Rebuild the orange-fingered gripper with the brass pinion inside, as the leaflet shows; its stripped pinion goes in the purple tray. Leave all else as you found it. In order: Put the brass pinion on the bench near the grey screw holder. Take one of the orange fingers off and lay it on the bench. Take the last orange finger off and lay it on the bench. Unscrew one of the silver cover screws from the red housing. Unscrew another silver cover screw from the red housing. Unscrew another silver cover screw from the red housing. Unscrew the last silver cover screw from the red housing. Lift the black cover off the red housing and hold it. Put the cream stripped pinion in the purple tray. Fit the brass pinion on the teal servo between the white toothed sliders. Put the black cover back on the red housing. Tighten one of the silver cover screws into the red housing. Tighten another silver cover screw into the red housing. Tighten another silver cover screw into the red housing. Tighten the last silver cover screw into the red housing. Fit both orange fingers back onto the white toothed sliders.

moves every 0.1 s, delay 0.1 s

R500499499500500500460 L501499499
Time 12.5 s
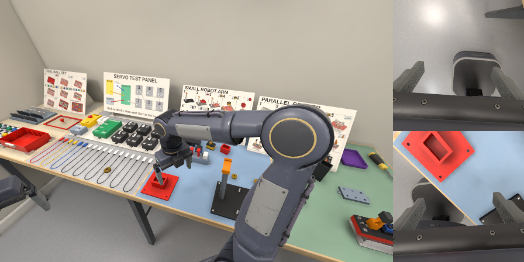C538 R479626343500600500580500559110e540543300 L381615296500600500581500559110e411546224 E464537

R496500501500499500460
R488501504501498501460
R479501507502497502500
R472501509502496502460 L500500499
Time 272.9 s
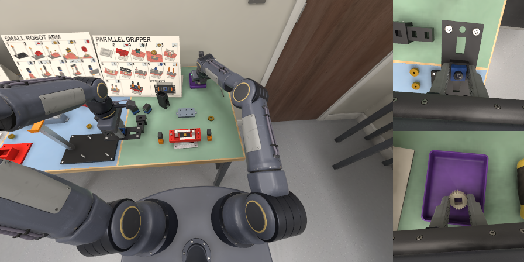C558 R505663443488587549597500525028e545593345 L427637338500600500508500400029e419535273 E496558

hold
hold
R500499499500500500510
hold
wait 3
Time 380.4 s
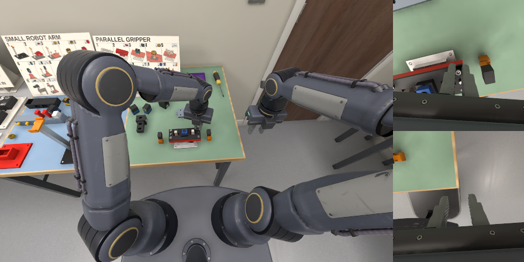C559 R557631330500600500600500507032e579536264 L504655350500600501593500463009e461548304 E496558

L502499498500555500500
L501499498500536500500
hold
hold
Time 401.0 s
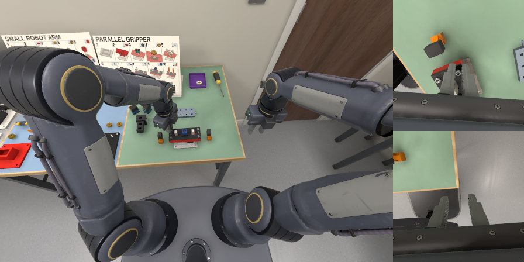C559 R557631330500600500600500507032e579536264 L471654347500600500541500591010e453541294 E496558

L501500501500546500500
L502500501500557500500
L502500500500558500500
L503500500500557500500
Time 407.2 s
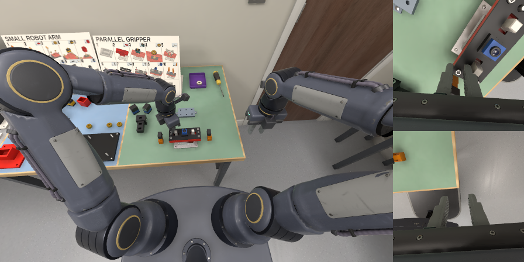C559 R557631330500600500600500507032e579536264 L474654347500600500553500415016e435546300 E496558

L499500500500475500500
L498500501500454500500
L497499501500443500500
L497499500500442500500
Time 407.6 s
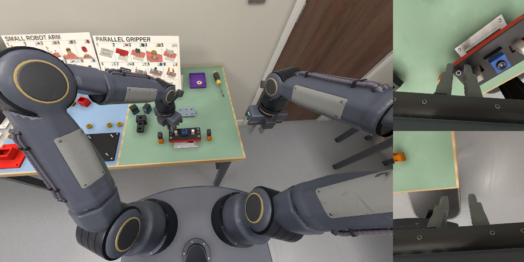C559 R557631330500600500600500507032e579536264 L474654348500600500585500447016e438545299 E496558

L497499499500442500500
L497499499500442500500
L497500499500442500500
L497500498500442500500
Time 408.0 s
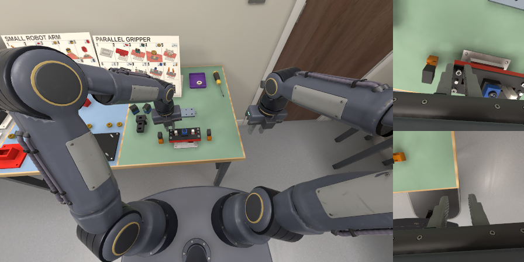C559 R557631330500600500600500507032e579536264 L472654348500600500595500530016e444543297 E496558

L498499497500442500500
L498499497500445500500
L498499498500465500500
hold
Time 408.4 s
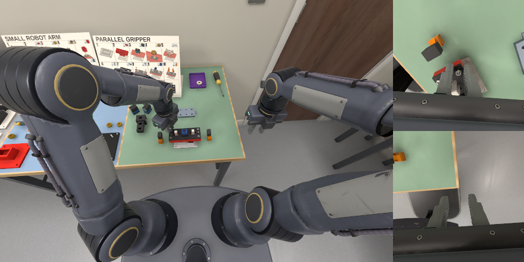C559 R557631330500600500600500507032e579536264 L471654347500600500544500590016e452541294 E496558

hold
hold
L500500499501500500490
hold
L500499499500500500500
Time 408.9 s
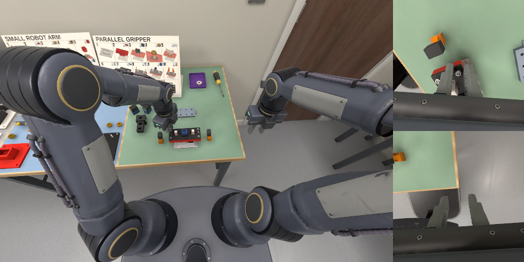C559 R557631330500600500600500507032e579536264 L471654347500600500541500591016e453541294 E496558

hold
hold
hold
L500499499500513500500
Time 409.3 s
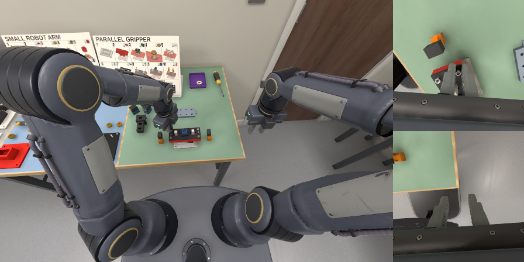C559 R557631330500600500600500507032e579536264 L471654347500600500541500591009e453541294 E496558

L501499500500536500500
L502499501500552500500
L502499500500557500500
L502499500500559500500
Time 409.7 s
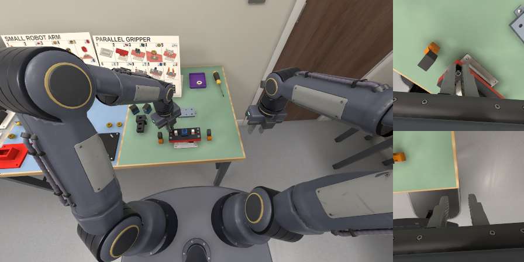C558 R557627334500600500600500508032e579532267 L472650351500600500582500557009e449538298 E496558

L502499499500560500500
L502499498500559500500
L502500498500558500500
L502500497499559500500
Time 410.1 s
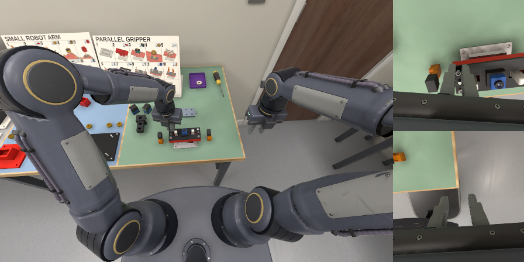C558 R557627333500600500600500508032e579532267 L473650351500600501596500474009e442540300 E496558

L501500496499559500500
L501499497500546500500
L500499498500522500500
hold
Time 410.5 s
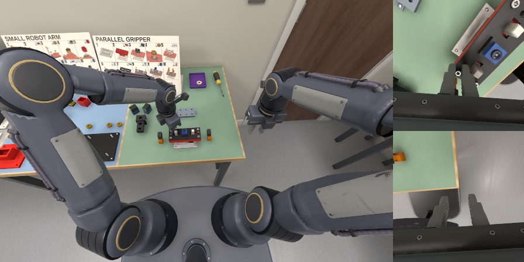C558 R557627334500600500600500508032e579532267 L474650350500600500554500416009e436542302 E496558

hold
L499499499500499500507
hold
hold
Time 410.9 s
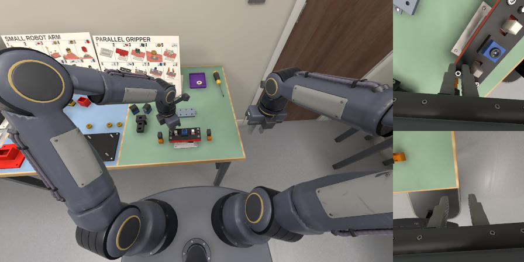C559 R557631330500600500600500507032e579536264 L474654347501600500553500415009e435546300 E496558

hold
L500500499500496500500
L499500500500476500500
L498500500500454500500
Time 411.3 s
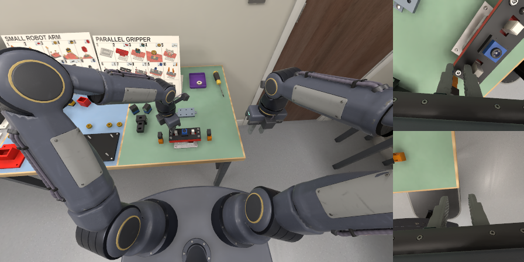C559 R557631330500600500600500507032e579536264 L474654347500600500558500419016e436546300 E496558

L498499501500444500500
L497499500500442500500
L497499500500442500500
L497499499500440500500
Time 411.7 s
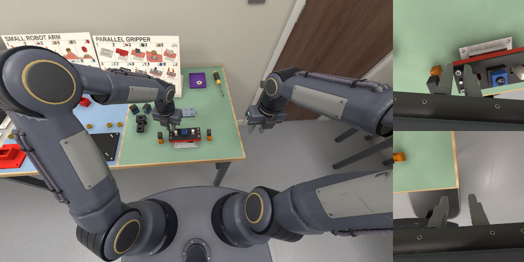C559 R557631330500600500600500507032e579536264 L473654348500600500599500486016e441544298 E496558

L497499498500441500500
L497500498500441500500
L497500497500442500500
L498499497500445500500
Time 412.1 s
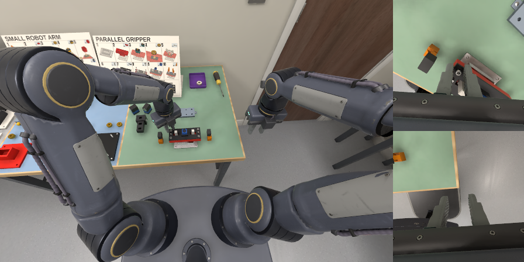C559 R557631330500600500600500507032e579536264 L472654348500600500574500568016e448542296 E496558

L499499498500467500500
L499499499500488500500
hold
hold
